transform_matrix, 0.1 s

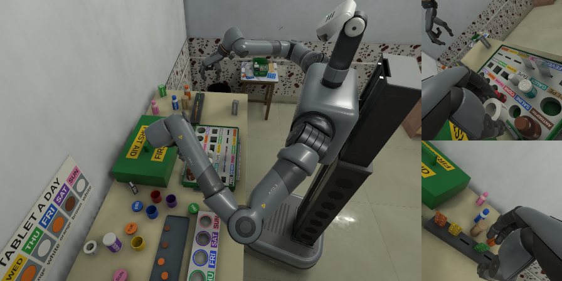R 560 -201 195, 0 0 -100, 95 30 0, 44, tips 17 17 123, 26 76 124, 6 77 124, -13 40 66. L 474 252 146, 0 1 -100, 0 100 1, 35, tips 17 -20 123, 26 -71 124, 6 -71 125, -14 -42 56. Base. Camera 147 749 833, 28 -63 -73, -92 -39 -2
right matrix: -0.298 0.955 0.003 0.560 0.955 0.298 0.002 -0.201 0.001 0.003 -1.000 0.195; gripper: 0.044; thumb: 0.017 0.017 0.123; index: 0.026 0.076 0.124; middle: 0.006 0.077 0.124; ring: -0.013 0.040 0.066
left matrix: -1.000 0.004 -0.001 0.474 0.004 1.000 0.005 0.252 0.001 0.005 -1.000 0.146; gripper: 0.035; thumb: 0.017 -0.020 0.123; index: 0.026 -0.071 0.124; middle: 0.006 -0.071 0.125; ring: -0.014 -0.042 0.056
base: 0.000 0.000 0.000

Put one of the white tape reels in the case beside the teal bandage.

right matrix: -0.298 0.955 0.003 0.560 0.955 0.298 0.003 -0.201 0.002 0.003 -1.000 0.195; gripper: 0.043
left matrix: -0.986 0.165 -0.003 0.451 0.165 0.986 0.004 0.213 0.004 0.003 -1.000 0.154; gripper: 0.020; thumb: 0.018 -0.029 0.122; index: 0.026 -0.066 0.124; middle: 0.006 -0.066 0.123; ring: -0.013 -0.042 0.056
